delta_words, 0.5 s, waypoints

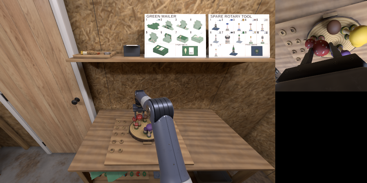R 16 591 604, 0 100 -1, 100 1 9, 56. Base. Camera 760, 0 49 87, 100 0 0

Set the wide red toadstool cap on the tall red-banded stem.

R left 1 down 2 tipaway 0 open 15 B500500500
